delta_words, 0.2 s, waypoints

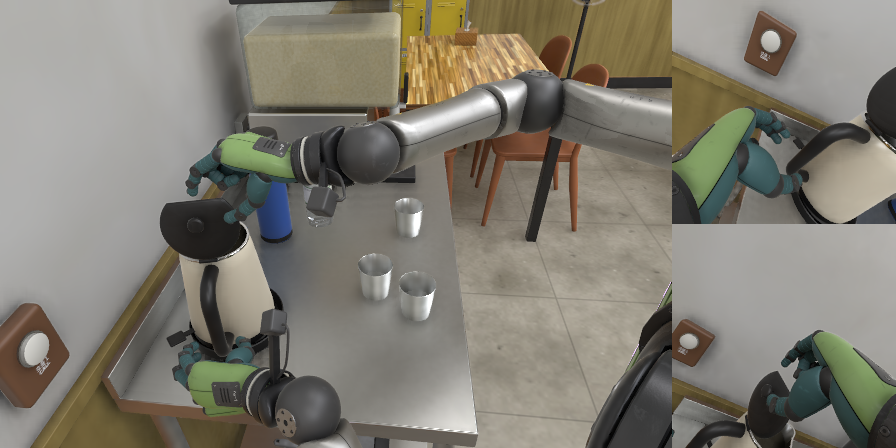R -182 320 507, -65 74 14, -73 -67 16, 28, tips 15 17 124, 15 76 126, 6 44 74, -10 40 66, -21 39 59. L -205 533 437, -24 43 87, 97 1 26, 52, tips 15 -13 125, 24 -80 126, 6 -80 126, -10 -40 66, -21 -39 60. Camera 1515, -3 58 81, 100 5 0

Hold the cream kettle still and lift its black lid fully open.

R right 1 up 1 tipaway 0 open 1t500500500i500501500m500500500l500500500 L right 2 up 2 near 5 tipaway 0t500500500i500500500m500500500r500500500l500500500
